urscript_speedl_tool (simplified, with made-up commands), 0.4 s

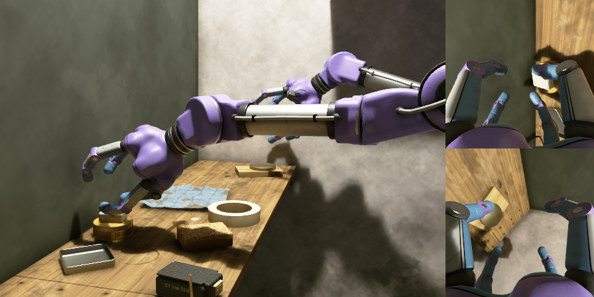R 156 171 1462, -66 62 43, 5 -53 85, 140, tips 0 -80 179, 79 0 179, 0 79 179, -80 0 179. L -228 242 928, -77 55 32, 63 59 50, 75, tips 0 47 179, 47 0 179, 0 -47 179, -48 0 179. Camera 341, 0 17 98, 100 -1 0

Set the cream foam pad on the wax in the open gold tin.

right: speedl(in_tool([0.000, 0.000, 0.000, 0.00, 0.00, 0.00]), a=5)
right: rq_move(71)
right: set_thumb([0.000, 0.000, 0.000])
right: set_index([0.000, 0.000, 0.000])
right: set_middle([0.000, 0.000, 0.000])
right: set_ring([0.000, 0.000, 0.000])
left: speedl(in_tool([0.045, -0.047, -0.148, 0.00, 0.00, 0.00]), a=5)
left: rq_move(157)
left: set_thumb([0.000, 0.000, 0.000])
left: set_index([0.000, 0.000, 0.000])
left: set_middle([0.000, 0.000, 0.000])
left: set_ring([0.000, 0.000, 0.000])
